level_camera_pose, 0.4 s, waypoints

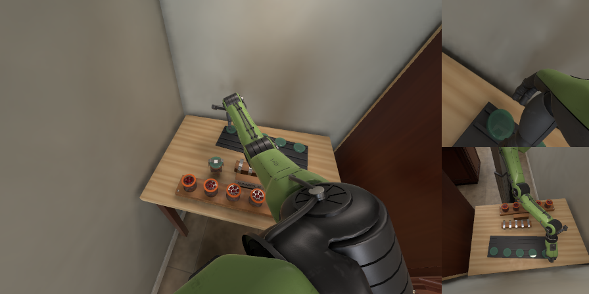R 56 614 686, -1 100 -2, 22 2 97, 71, tips 15 4 125, 24 90 126, 6 90 125, -10 40 66. Base. Camera 698, 0 77 64, 100 0 0
R514653422499600498522502597071t500500500i500500500m500500500r500500500 B500500500

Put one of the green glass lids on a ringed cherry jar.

R515664424500600499517501599071r500500499
